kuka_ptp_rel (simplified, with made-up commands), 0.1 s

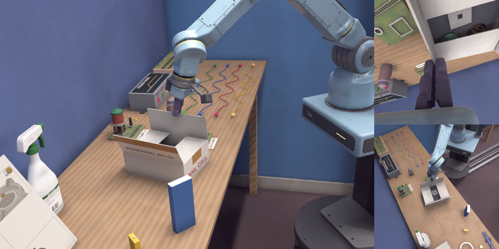R joints -9 41 -5 86 -22 47 45, 675 35 150, 23 -14 -96, 71 71 7, 2. Torso joints 470. Base. Camera 928 1112 642, -23 -87 -44, -96 29 -8

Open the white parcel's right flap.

PTP_REL {A1 2.37, A2 -1.68, A3 2.11, A4 4.62, A5 4.34, A6 -8.61, A7 2.34}
GRIP(0.5)
